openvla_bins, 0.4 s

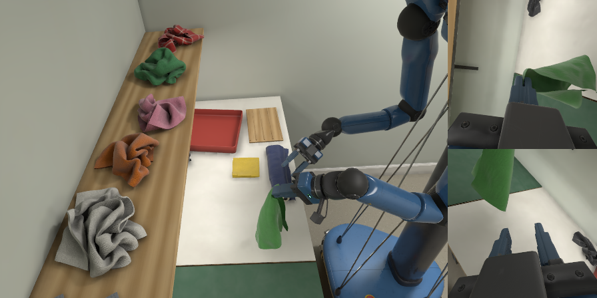R 242 74 1197, -72 69 -6, -69 -72 -1, 41. L 160 127 970, -74 18 65, 61 59 54, 2. Base. Camera 1855, -8 -73 -68

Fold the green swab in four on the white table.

128 128 128 128 128 128 112 128 128 128 128 128 128 14 128 128 128
